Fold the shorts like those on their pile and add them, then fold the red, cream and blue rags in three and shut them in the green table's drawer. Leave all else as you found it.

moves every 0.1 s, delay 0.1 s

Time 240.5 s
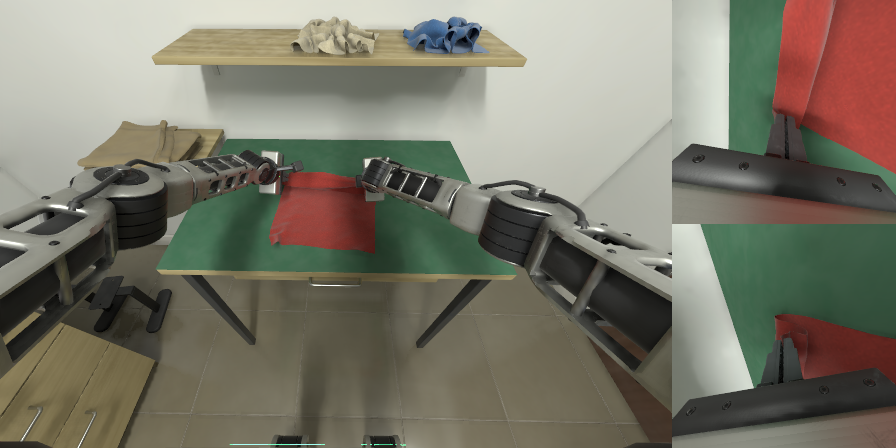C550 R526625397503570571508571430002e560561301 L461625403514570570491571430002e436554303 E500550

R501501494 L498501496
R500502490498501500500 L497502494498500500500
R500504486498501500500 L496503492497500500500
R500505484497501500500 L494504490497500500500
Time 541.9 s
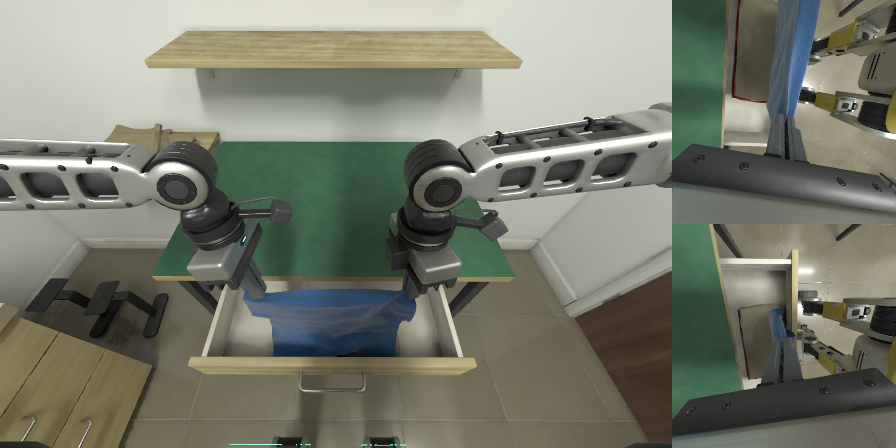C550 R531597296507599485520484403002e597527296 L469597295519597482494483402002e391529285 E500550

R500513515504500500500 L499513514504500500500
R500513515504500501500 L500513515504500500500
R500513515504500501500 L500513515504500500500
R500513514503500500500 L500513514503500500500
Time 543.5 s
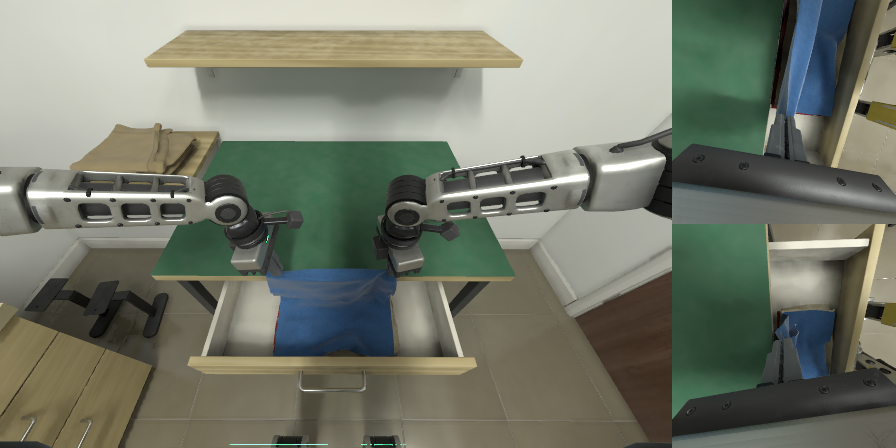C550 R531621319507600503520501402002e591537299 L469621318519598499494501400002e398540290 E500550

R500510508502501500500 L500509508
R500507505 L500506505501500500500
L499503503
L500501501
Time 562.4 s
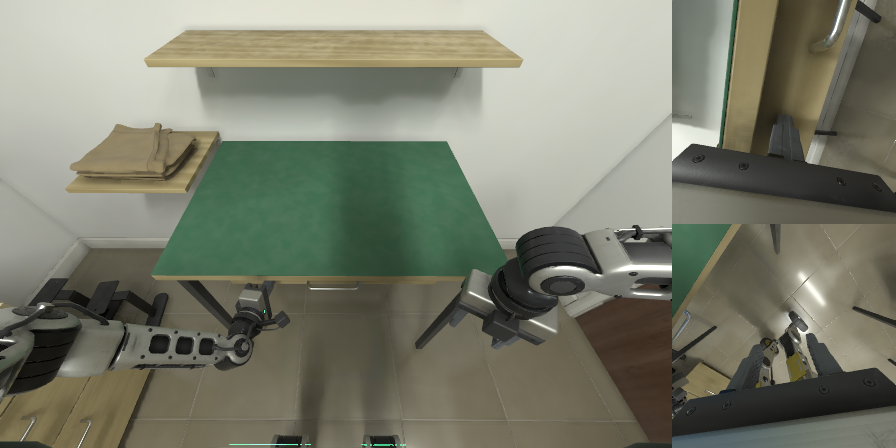C550 R561614285500600495585497448059e624531265 L457654334517530594500595470000e406580270 E500550

hold
hold
L498499501
L497498493499500500500
L495495480496500500500
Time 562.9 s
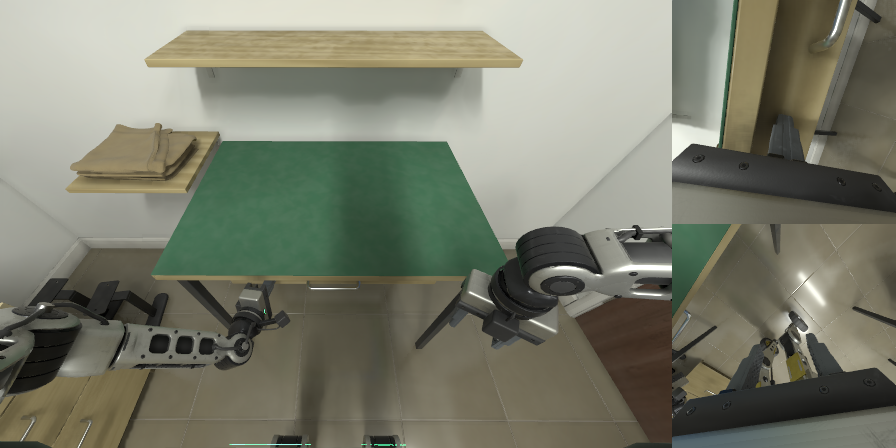C550 R561614285500600495585497448059e624531265 L457654334517530594501595470000e406580270 E500550

L494493468493500500511
L490490464490500500500
L488489465487500500509e472478491
L486488468485500500500
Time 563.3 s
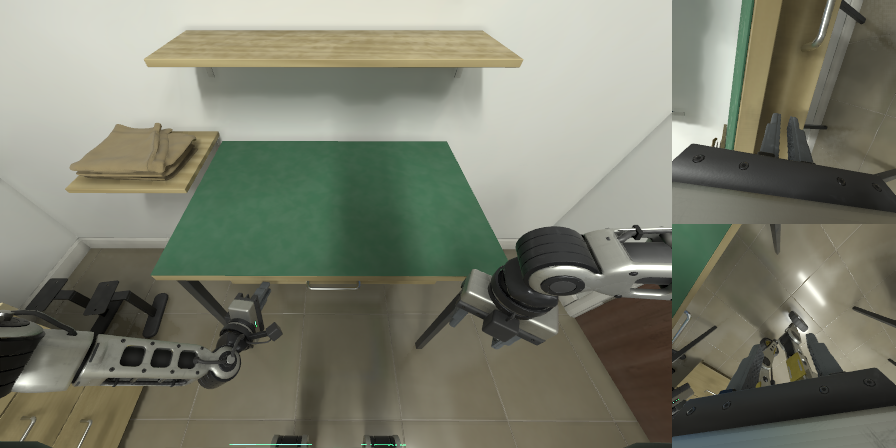C550 R561614285500600495585497448059e624531265 L454651322517539591501592461011e398576265 E500550

L486486471484500500509
L486486474484500500500
L487486477484500500506
L487486480485497498500
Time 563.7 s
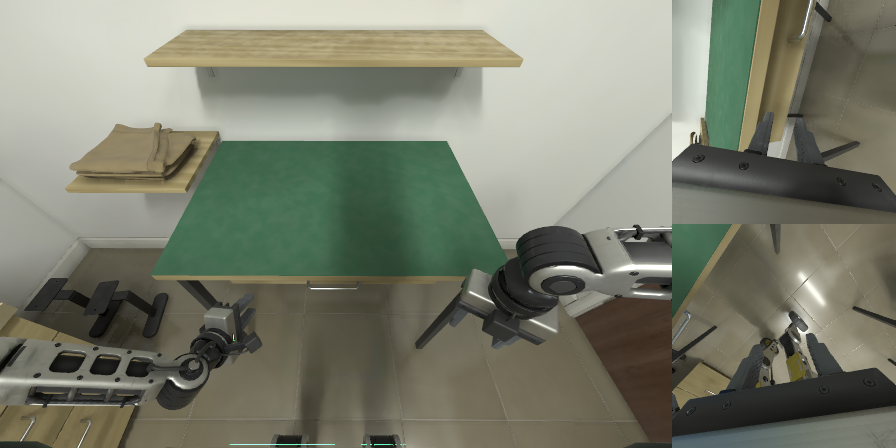C550 R561614285500600495585497448059e624531265 L448645310516558579501581441029e386564261 E500550

L488486483486494496506
L489486485487492496500
L490485486488492496506
L490485486487492495500
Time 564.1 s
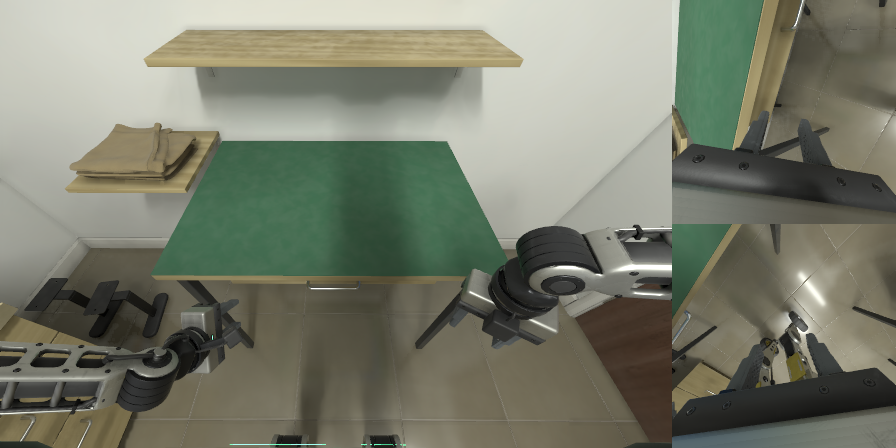C550 R561614285500600495585497448059e624531265 L443639302514573567509566425041e379554257 E500550

L490486487487492495506
L491486489487492496500
L492485490487492496505
L493486492488492496500
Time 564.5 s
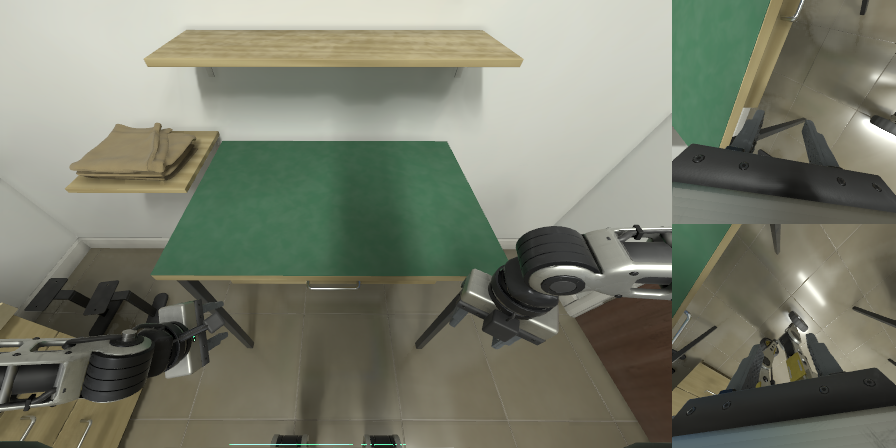C550 R561614285500600495585497448059e624531265 L439633296512584553522550416053e375546252 E500550

L494487494489493496500
L495491496492495497500
L497494498495496498500
L499497499497498499500
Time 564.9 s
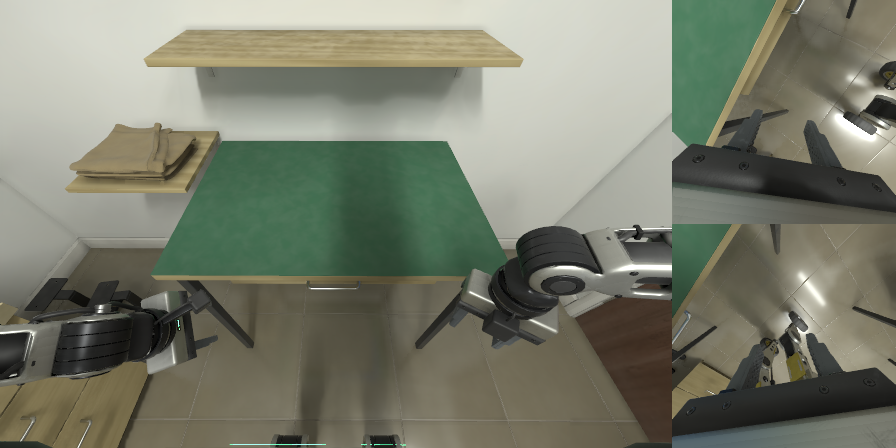C550 R561614285500600495585497448059e624531265 L437627293512590541533535412058e373540248 E500550

hold
hold
hold
hold
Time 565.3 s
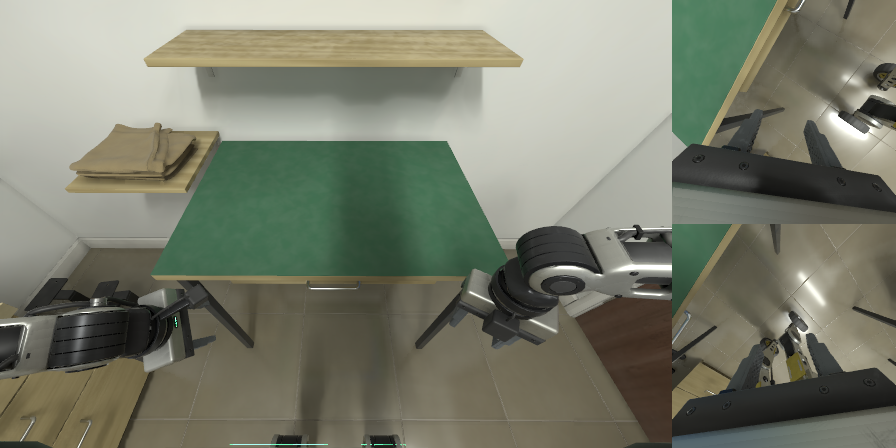C550 R561614285500600495585497448059e624531265 L436627293513591539535532412058e373539247 E500550

hold
hold
hold
hold
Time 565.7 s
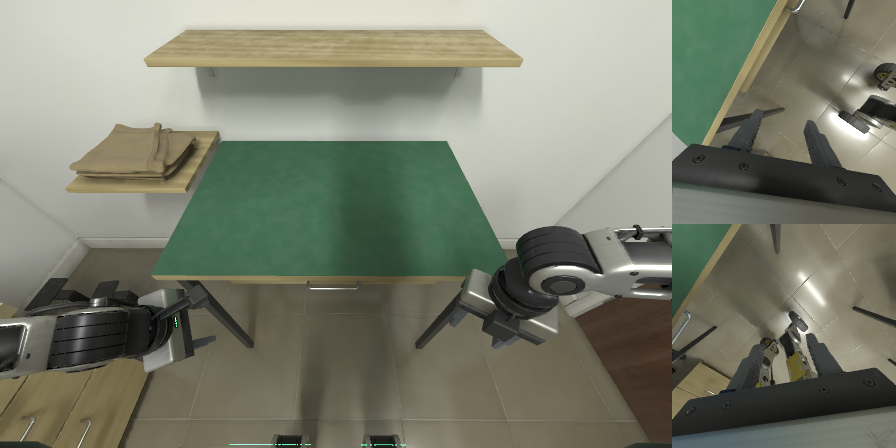C550 R561614285500600495585497448059e624531265 L436627293513591539535532412058e373539247 E500550

hold
hold
hold
hold
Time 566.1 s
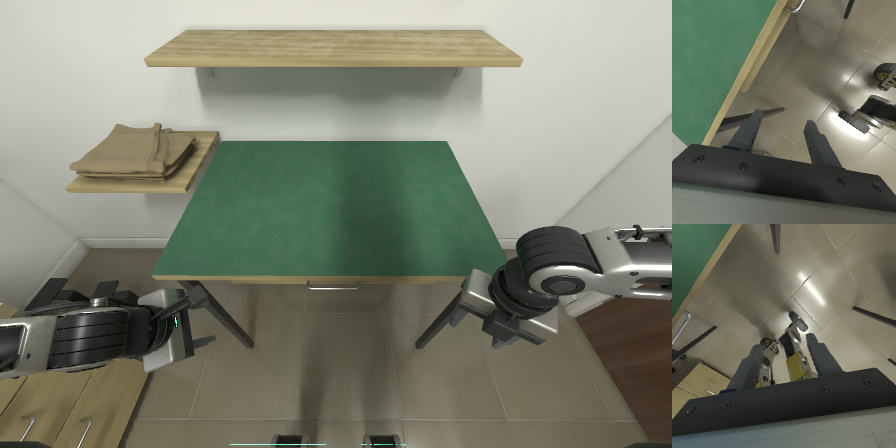C550 R561614285500600495585497448059e624531265 L436627293513591539535532412058e373539247 E500550

done
